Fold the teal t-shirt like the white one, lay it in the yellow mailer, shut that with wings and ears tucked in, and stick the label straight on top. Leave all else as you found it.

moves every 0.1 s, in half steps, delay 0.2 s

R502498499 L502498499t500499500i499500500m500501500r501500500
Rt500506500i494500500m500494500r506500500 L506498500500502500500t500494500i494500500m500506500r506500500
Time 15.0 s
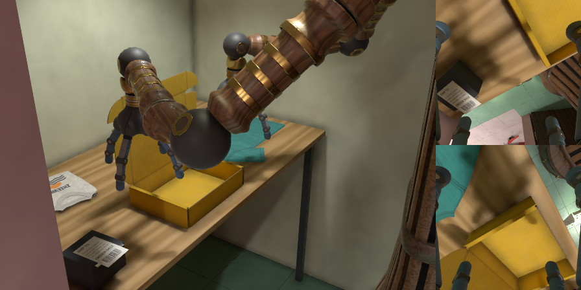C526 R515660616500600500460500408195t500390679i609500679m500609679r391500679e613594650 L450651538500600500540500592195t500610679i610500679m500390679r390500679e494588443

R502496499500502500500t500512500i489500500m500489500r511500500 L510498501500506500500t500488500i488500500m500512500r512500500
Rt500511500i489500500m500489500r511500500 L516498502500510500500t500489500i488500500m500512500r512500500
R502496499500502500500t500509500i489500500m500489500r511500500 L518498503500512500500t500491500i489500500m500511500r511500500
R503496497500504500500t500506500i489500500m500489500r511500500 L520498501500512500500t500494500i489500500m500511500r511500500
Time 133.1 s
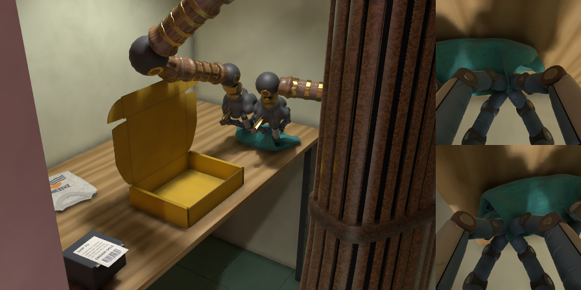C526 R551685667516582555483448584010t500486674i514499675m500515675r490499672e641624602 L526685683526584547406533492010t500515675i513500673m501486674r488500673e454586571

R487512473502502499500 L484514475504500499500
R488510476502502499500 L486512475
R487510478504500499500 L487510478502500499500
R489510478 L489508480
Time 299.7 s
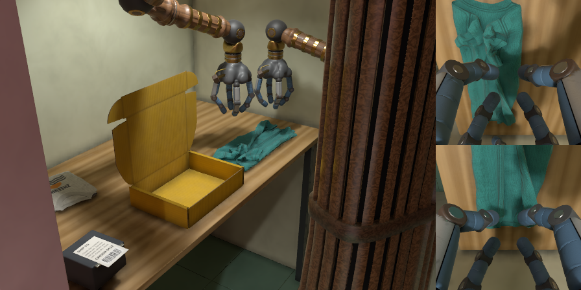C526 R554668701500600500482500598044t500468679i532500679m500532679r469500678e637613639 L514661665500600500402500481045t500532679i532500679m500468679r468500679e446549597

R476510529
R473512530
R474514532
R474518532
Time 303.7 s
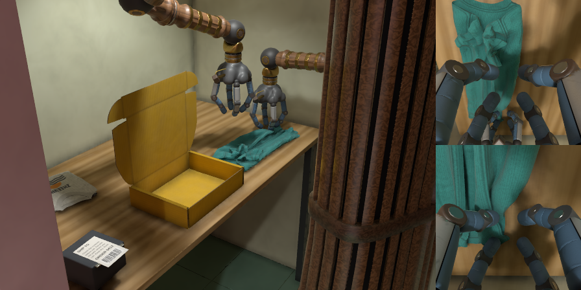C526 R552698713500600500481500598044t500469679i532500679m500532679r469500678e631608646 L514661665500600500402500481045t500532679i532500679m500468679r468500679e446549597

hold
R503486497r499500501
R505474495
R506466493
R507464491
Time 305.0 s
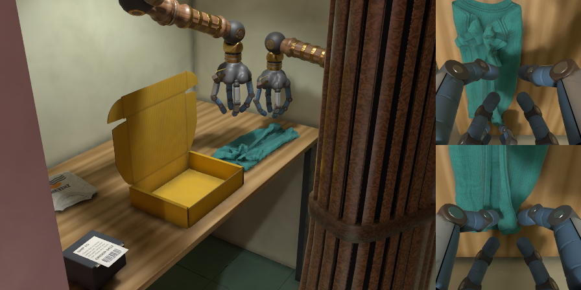C526 R555678705500600501482499598044t500469679i532500679m500532679r468500679e637613639 L514661665500600500402500481045t500532679i532500679m500468679r468500679e446549597

R500474461498500499500
R500474463
R499480465
R500484471
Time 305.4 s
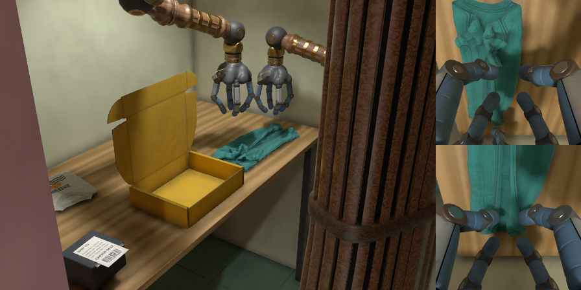C526 R555673698500600500482500598044t500469679i532500679m500532679r468500679e637614635 L514661665500600500402500481045t500532679i532500679m500468679r468500679e446549597

R501490482
hold
hold
hold
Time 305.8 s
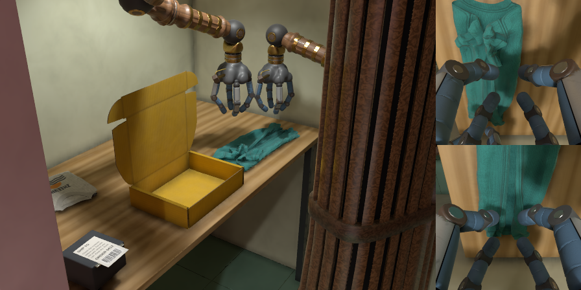C526 R554670693500600500482500598044t500469679i532500679m500532679r468500679e637616631 L514661665500600500402500481045t500532679i532500679m500468679r468500679e446549597

hold
R502500499
R506500502 L504498501500502500500 B499500501
R509498505500502500500 L508498508 B498501504
R514498510 L511498513500502500500 B496501506
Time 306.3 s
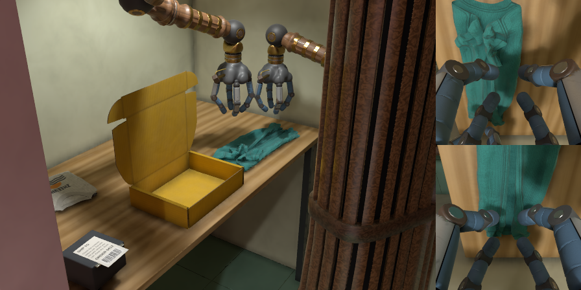C526 R554671693500600500482500598044t500469679i532500679m500532679r468500679e637616631 L514661665500600500402500482045t500532679i532500679m500468679r468500679e446549597

R517498513500504500500 L514500518500504500500 B494502509
R522498518500506500500 L518500524502506501500e523498531 B493502511
R528498520500506500500 L521498529502506501500 B492503513
R530498525502506501500 L523498535500506500500 B490503515
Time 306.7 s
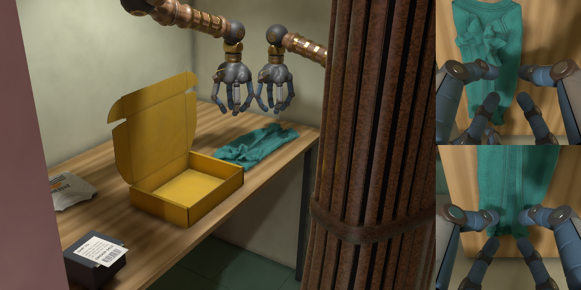C526 R555671693500600500482500598044t500469679i532500679m500532679r468500679e637616630 L514661665500600500402500482045t500532679i532500679m500468679r468500679e447549596

R533500530502506501500e513492514 L527498538500506500500 B489503518
R537498531500508500500 L530498541502508501500 B488503520
R540498534500508500500 L531498546502508501500 B488504521
R542498534500508500500 L534498549500508500500 B487504521
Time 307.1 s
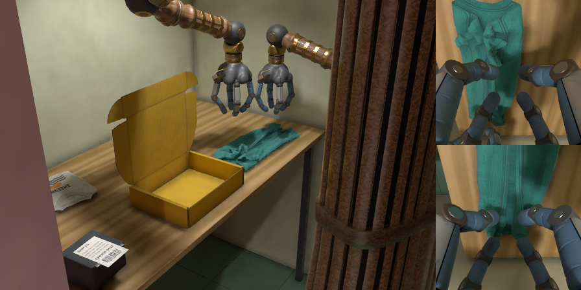C526 R554671693500600500482500598044t500469679i532500679m500532679r468500679e635616628 L514661665500600500402500482045t500532679i532500679m500468679r468500679e453549591

R543498539500508500500 L534498551500508500500 B486504522
R543498539500510500500 L534500551502510501500e547500548 B485504523
R544498537501510498500 L536498551502510501500 B486504523
R546498537502510499500 L536496551502510501500 B486504523
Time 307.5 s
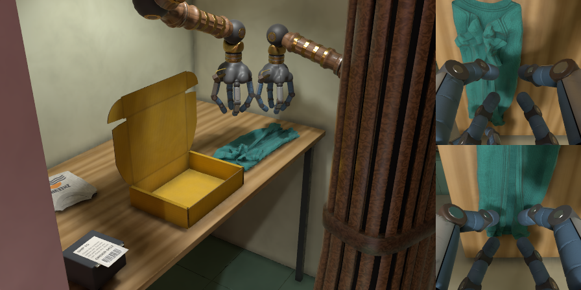C526 R555671694499600499482500598044t500469679i532500679m500532679r468500679e634615627 L514661665500600499402500482045t500532679i532500679m500468679r468500679e458550587

R543498539502508501500 L536498549502508501500 B486505523
R542498536500508500500e516492519 L534498549502508501500 B486505523
R540496536500508500500e515490523 L531498546502508501500 B486504521
R539498533501508498500e512492518 L528498543502508501500 B487503520
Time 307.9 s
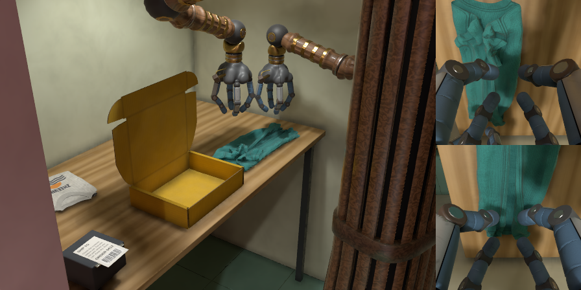C526 R554671693499600500482500598044t500469679i532500679m500532679r468500679e632615624 L514661665499600500402499482045t500532679i532500679m500468679r468500679e469550579

R537498531500508500500e508492515 L528498541502508501500 B488503519
R532498527500508500500e509494513 L527498538500506500500 B490503517
R527498524502506501500e507494512 L522498533500506500500 B491503515
R524498519502504499500 L517498528502506501500 B492503513
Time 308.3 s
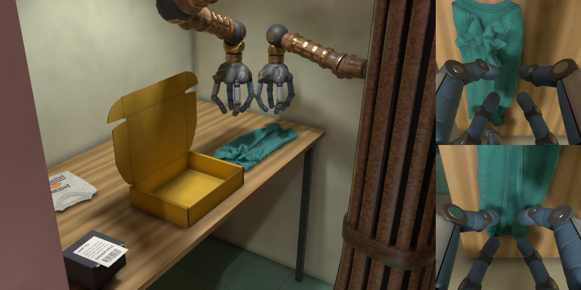C526 R555671693500600499482501598044t500469679i532500679m500532679r468500679e631614623 L514661665499600500402499482045t500532679i532500679m500468679r468500679e476551576

R519498515501504498500 L513498520 B493502511
R516498511500504500500 L513498514502502501500 B495502509
R512498508 L509496511 B496501506
R507498504 L505498505500502500500 B498501503
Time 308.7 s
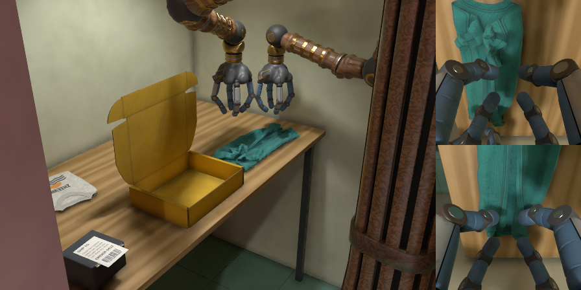C526 R554671693500600500482500598044t500469679i532500679m500532679r468500679e630613622 L514661665499600500402499481045t500532679i532500679m500468679r468500679e483551572

hold
L501498498
hold
hold
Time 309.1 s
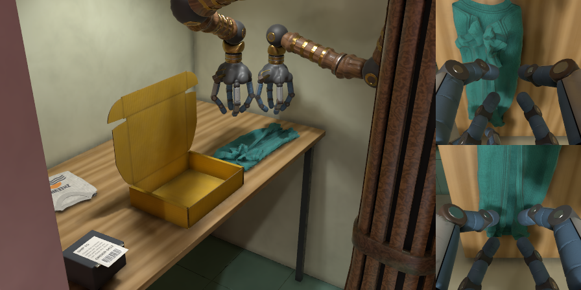C526 R554671693500600500481500598044t500469679i532500679m500532679r468500679e630613622 L514661665499600500402499482045t500532679i532500679m500468679r468500679e484551572

hold
hold
hold
Re512488524
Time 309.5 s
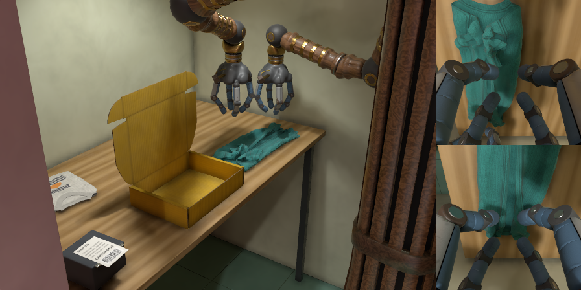C526 R554671693500600500481500598044t500469679i532500679m500532679r468500679e630613621 L514661665499600500402499482045t500532679i532500679m500468679r468500679e484551572

Re525480538
Re528476541
Re528476543
Re527474545
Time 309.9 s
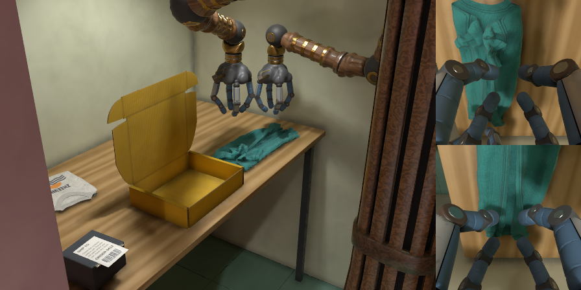C526 R554671693500600500481500598044t500469679i532500679m500532679r468500679e633612625 L514661665499600500402499482045t500532679i532500679m500468679r468500679e484551572

Re527470547
Re525466546
R501496498e524464548
Re522462550
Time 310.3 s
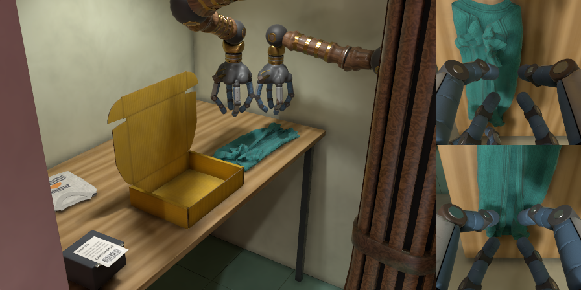C526 R554671693500600500481500598044t500469679i532500679m500532679r468500679e642605635 L514661665499600500402499482045t500532679i532500679m500468679r468500679e484551572

Re520460549
Re518456548
Re515454550
Re511458544
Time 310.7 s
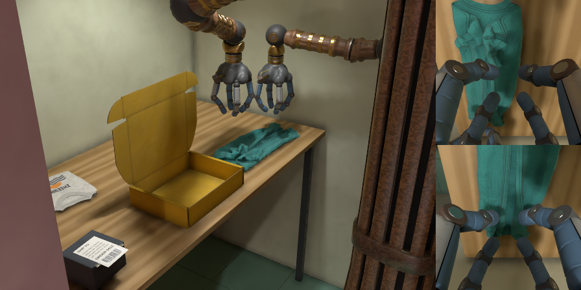C526 R554671693500600500481500598044t500469679i532500679m500532679r468500679e647597644 L514661665499600500402499482045t500532679i532500679m500468679r468500679e484551572

hold
hold
hold
R501498496
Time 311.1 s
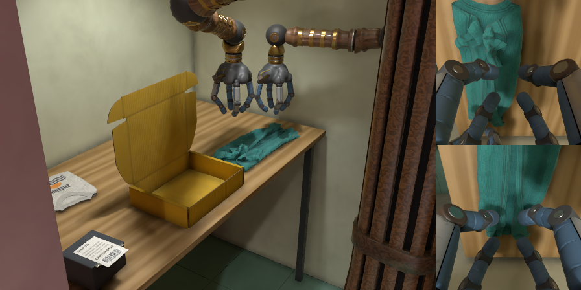C526 R554671693500600500481500598044t500469679i532500679m500532679r468500679e650592650 L514661665499600500402499482045t500532679i532500679m500468679r468500679e484551572

hold
R502498494
R504498485 L497500495
R505498474 L494504492
R507498467501500502500 L492506492
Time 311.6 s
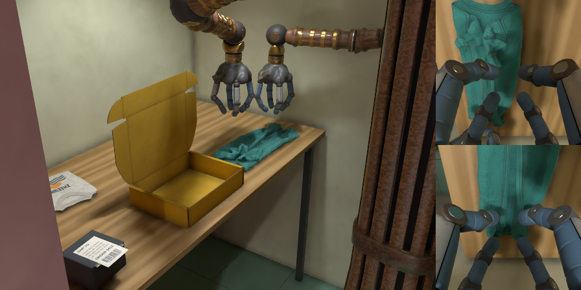C526 R554671693500600500481500598044t500469679i532500679m500532679r468500679e650592649 L514661665499600500402499482045t500532679i532500679m500468679r468500679e484551572

R509498461e516508486 L492506492
R510498457501500502500 L492508492
R508500455 L492510492
R507502452502500501500 L490510491
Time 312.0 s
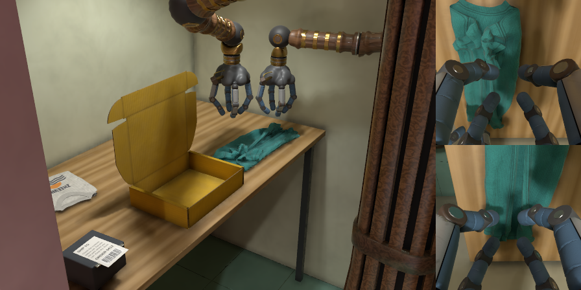C526 R556671685498600501481499598044t500469679i532500679m500532679r468500679e655595644 L512662664499600500402499482045t500532679i532500679m500468679r468500679e483552571

R505500452502500501500 L490510491
R501500451 L491512489
R497502449499500502500 L491512489
R490502452501500502500e502510486 L491512489
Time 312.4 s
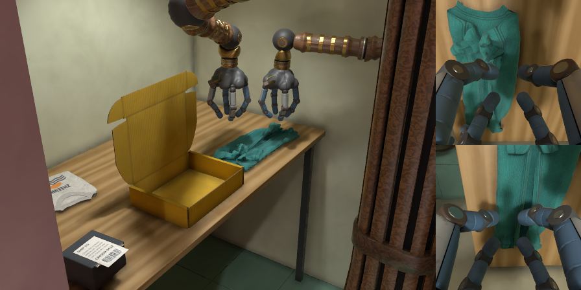C526 R557671676497600502481497598044t500469679i532500679m500532679r468500679e658598639 L510665662499600500402499482045t500532679i532500679m500468679r468500679e483554569

R486502453501500502500e494508490 L491512489
R479504455501500502500e488512490 L491514487
R475506456501500502500e482514489 L491516487
R473506455 L494516486
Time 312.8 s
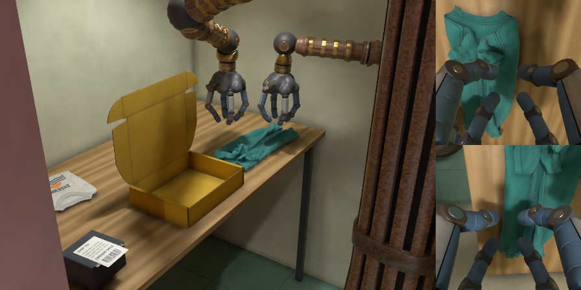C526 R555672666495600503481496598044t500469679i532500679m500532679r468500679e658601635 L508668661499600500402499482045t500532679i532500679m500468679r468500679e482556568

R471508455501500502500 L494514486
R470510452 L495514486
R470510452503500503500 L495514488
R469510454 L495514488
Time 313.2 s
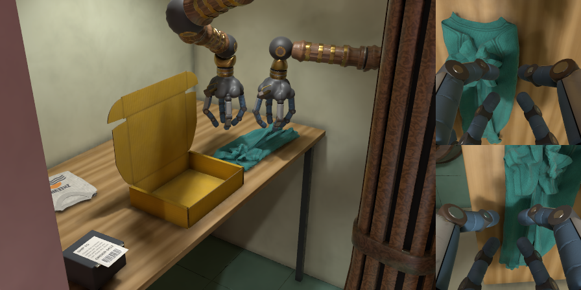C526 R548674657494600504482495598044t500469679i532500679m500532679r468500679e655605632 L506672658499600500402499482045t500532679i532500679m500468679r468500679e481558566

R470512457501500502500 L495514488
R472512457501500502500 L497516489
R472512459e479510492 L497516489
R473510462503500503500 L495512488
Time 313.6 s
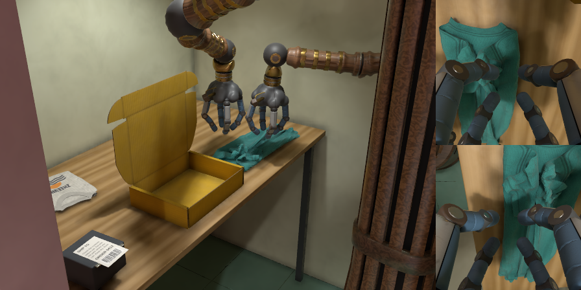C526 R542676648492600505482494598044t500469679i532500679m500532679r468500679e651607629 L505675657499600500402499482045t500532679i532500679m500468679r468500679e481559565

R472510465 L495512488e502504499
R472510467501500502500 L497512489501500498500e504504501
R473512472501500502500 L499512489
R474512474 L499510489
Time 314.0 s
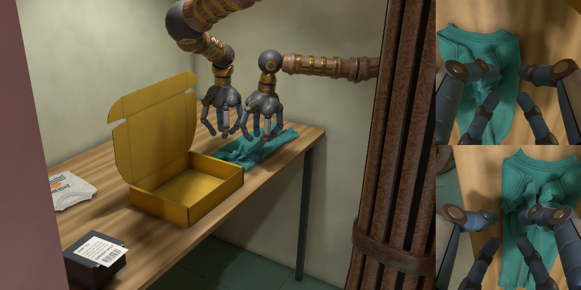C526 R535680640491599507482492598044t500469679i532500679m500532679r468500679e645610626 L504680655500600500402500482045t500532679i532500679m500468679r468500679e481561564

R475510479501500502500 L499510489
R479508480 L500508492
R482506483501500502500 L500508492
R489504489
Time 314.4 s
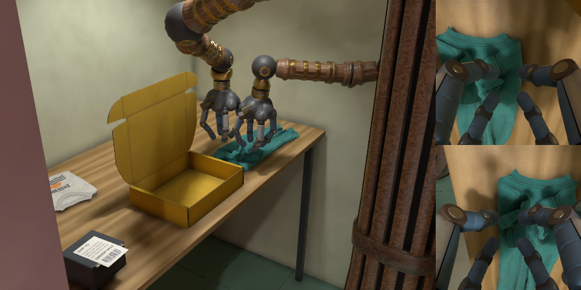C526 R530682636490599507482491598044t500469679i532500679m500532679r468500679e642612624 L504682653500600500402500482045t500532679i532500679m500468679r468500679e481562564

R497500495
hold
hold
hold
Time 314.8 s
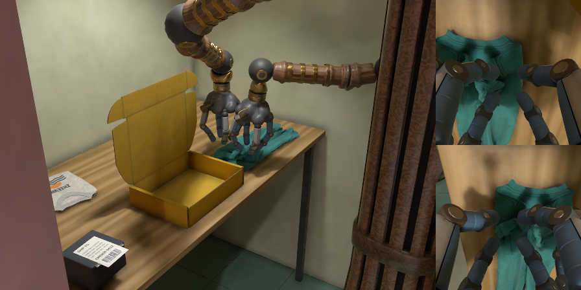C526 R527683633489599508482490598044t500469679i532500679m500532679r468500679e640612622 L503683653500600500402500482045t500532679i532500679m500468679r468500679e481563563

hold
hold
R499498498 L499496496
hold
hold
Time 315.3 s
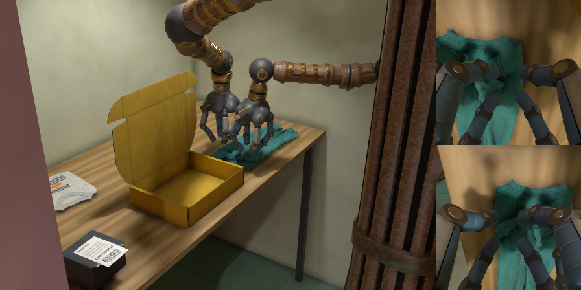C526 R527683634488599508482490598044t500469679i532500679m500532679r468500679e640612622 L503683653500600500402500482045t500532679i532500679m500468679r468500679e481563563

hold
Re495490517
Re495478540
Re494470552
Re493468556
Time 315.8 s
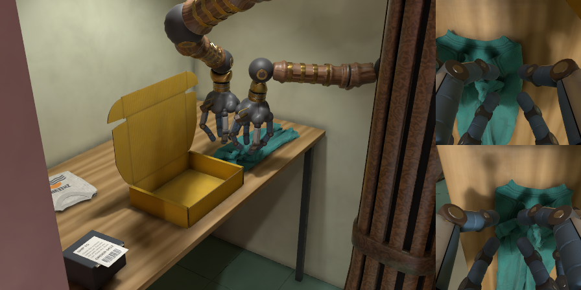C526 R527683634488599508482490598044t500469679i532500679m500532679r468500679e640610626 L503683653500600500402500482045t500532679i532500679m500468679r468500679e481563563

Re491466556
Re489464555
Re485462554
Re484460552
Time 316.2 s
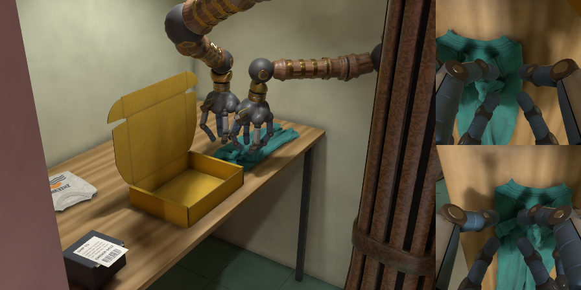C526 R527683634489599508482490598044t500469679i532500679m500532679r468500679e639605635 L503683653500600500402500482045t500532679i532500679m500468679r468500679e481563563

Re482458551
Re480458549
Re480460544
hold
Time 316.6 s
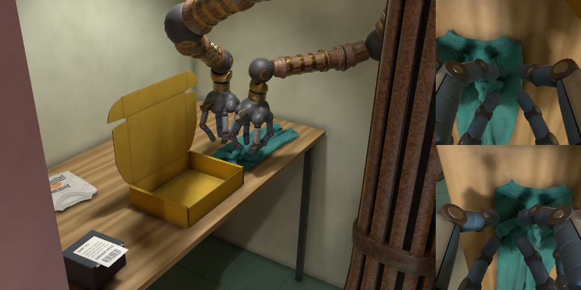C526 R527683634489599508482490598044t500469679i532500679m500532679r468500679e636594649 L503683653500600500402500482045t500532679i532500679m500468679r468500679e481563563

Re490488512
hold
hold
hold
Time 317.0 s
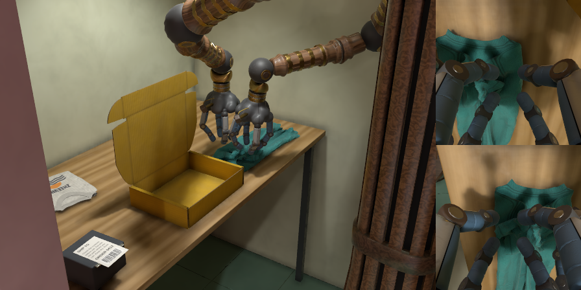C526 R527683634488599508482490598044t500469679i532500679m500532679r468500679e634590653 L503683653500600500402500482045t500532679i532500679m500468679r468500679e481563563

R499504498 L499504496
R497510495 L499510496
R498514493499500498500 L497514495
R497516495 L495516495
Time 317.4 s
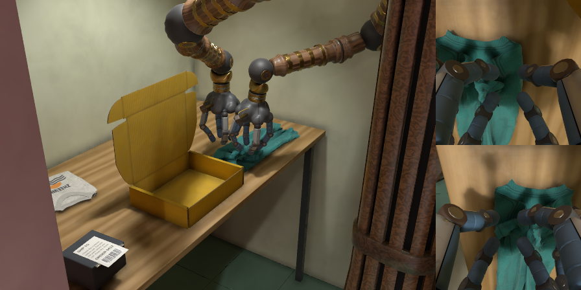C526 R527684634488599508482490598044t500469679i532500679m500532679r468500679e634591653 L503684652500600500402500482045t500532679i532500679m500468679r468500679e481563563

R495518495 L498518493
R494520492499498498500 L498520493500498500500
R496522493 L496522493
R496522493 L496522493
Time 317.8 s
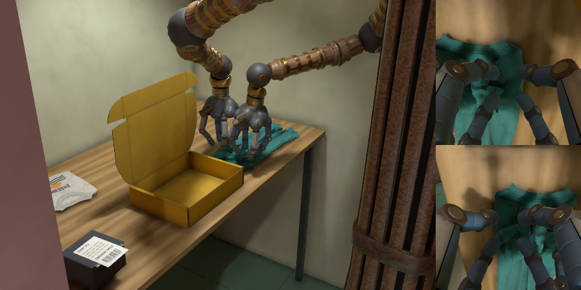C526 R526689633490599507481492598044t500469679i532500679m500532679r468500679e631592651 L503689652500600500402500481045t500532679i532500679m500468679r468500679e483566563

R496520493498500499500 L495520495
R496520493499500498500 L497520495500500500500
R495520495 L498518493
R495516495 L498516493
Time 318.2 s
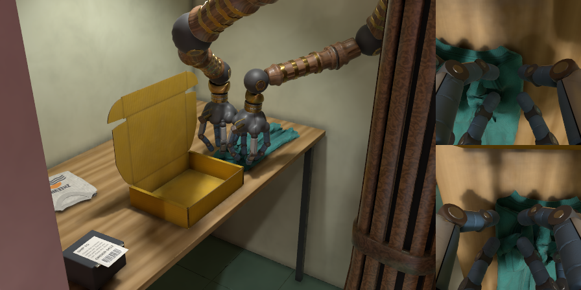C526 R525693632491599505481493598044t500469679i532500679m500532679r468500679e630594650 L501693651501600499402500481045t500532679i532500679m500468679r468500679e485568563

R495514495500500500500e484500500 L495514495501500498500
R497510495499500498500e484500500 L497512495
R499506498e490502499
Re496500499
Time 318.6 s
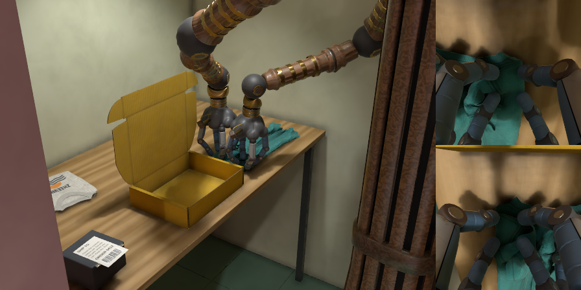C526 R524697631493600505481494598044t500469679i532500679m500532679r468500679e626595648 L501698651502600499402501481045t500532679i532500679m500468679r468500679e489571563

hold
L501498496
R501498496
hold
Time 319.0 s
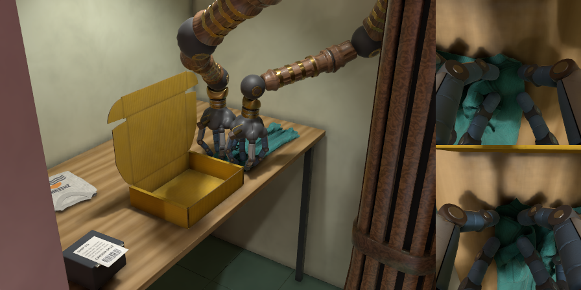C526 R524698631493600505481494598044t500469679i532500679m500532679r468500679e626595648 L501698651502600499402501481045t500532679i532500679m500468679r468500679e489572563

hold
R501500498 L501502496
R501502498 L501504496
R501502498 L501504496
L501504498
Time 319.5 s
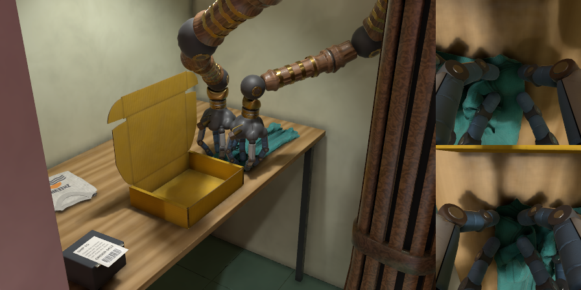C526 R524698631493600505481494598044t500469679i532500679m500532679r468500679e626595648 L501699650502600499402501481045t500532679i532500679m500468679r468500679e489572563

R501500498 L501504498
L501504496
R499500498 L499504496
R499502498 L499504496
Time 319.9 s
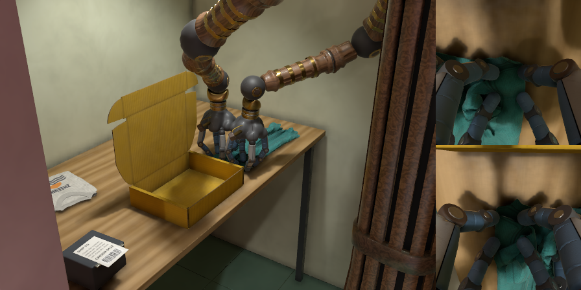C526 R524698631493600505481494598044t500469679i532500679m500532679r468500679e626595648 L501700651502600499402501481044t500532679i532500679m500468679r468500679e490573563

L499504496
hold
R501500498 Lm499499501
R501502498
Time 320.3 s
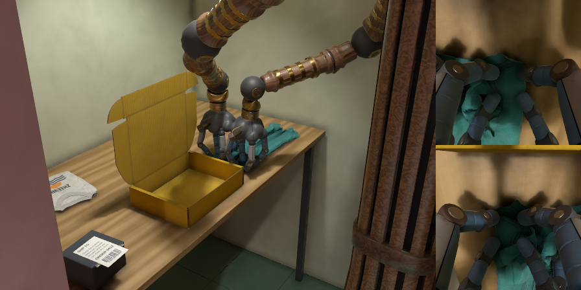C526 R524699631493600505481494598044t500469679i532500679m500532679r468500679e626596648 L501700651502600499402502481044t500532679i532500679m501469678r468500679e491573563

hold
R501500498 L502504494
R501500498 Li500499500
R501502498 Lr499499500
L499504496m498498502
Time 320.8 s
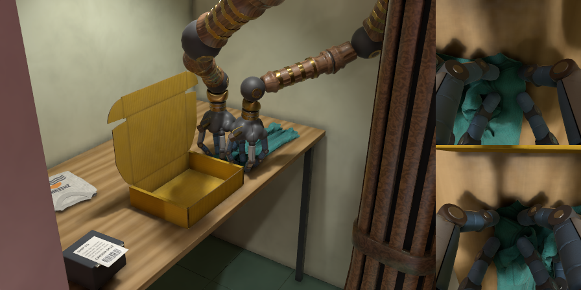C526 R524699631493600505481494598044t500469679i532500679m500532679r468500679e626596647 L501700651502600499402502481044t500532679i532500679m501469678r469500679e491573563

R499500498 Lt500499499
hold
hold
Lr500500501
